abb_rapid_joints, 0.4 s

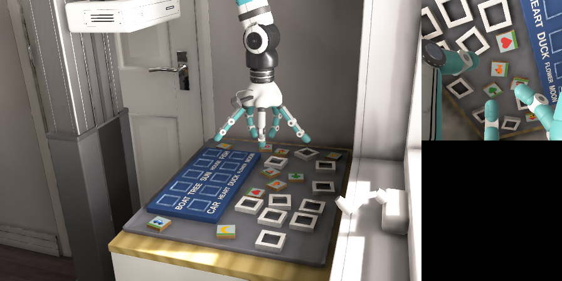R joints 13 54 108 -1 18 -114, 519 -109 193, 0 -1 -100, -22 98 -1, 56, tips 0 -35 144, 112 -36 130, 21 30 145, -21 30 145, -109 -36 133. Torso joints 936. Camera 790 -1118 612, -35 86 -37, 93 36 -6
MoveAbsJ [13.2,54.1,107.9,-1.4,18.0,-114.5], vmax, fine, tool0;
g_MoveTo 56.2;
Set_thumb [0.0,-35.0,144.0];
Set_index [111.5,-36.2,130.3];
Set_middle [21.5,29.7,144.5];
Set_ring [-21.5,29.7,144.5];
Set_little [-108.8,-35.7,132.8];
Set_torso [935.6];

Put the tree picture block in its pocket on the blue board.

MoveAbsJ [2.5,66.6,97.0,0.1,16.4,-104.6], vmax, fine, tool0;
g_MoveTo 66.0;
Set_thumb [0.0,-41.1,146.5];
Set_index [113.3,-37.1,129.5];
Set_middle [24.3,33.1,146.1];
Set_ring [-24.3,33.1,146.1];
Set_little [-112.7,-36.4,129.6];
